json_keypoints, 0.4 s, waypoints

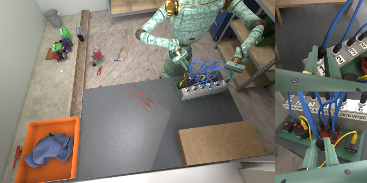R 556 -186 147, 68 47 -56, 57 -82 0, 14. L 712 60 157, 73 -49 -48, -56 -83 0, 14. Base. Camera 1158 -572 1028, -46 -1 -89, 11 99 -7
{"right": {"points": [474.5, -243.5, 214.8, 545.8, -172.4, 147.2, 565.5, -200.6, 147.2]}, "left": {"points": [625.3, 119.1, 213.9, 702.8, 45.6, 156.6, 722.2, 74.0, 156.7]}, "base": [0.0, 0.0, 0.000]}

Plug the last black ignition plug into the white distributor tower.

{"right": {"points": [474.4, -243.5, 214.6, 549.9, -178.3, 147.1, 561.3, -194.6, 147.1]}, "left": {"points": [624.5, 117.0, 203.1, 706.5, 49.4, 146.6, 718.0, 66.2, 146.7]}, "base": [-0.3, 0.4, 0.000]}
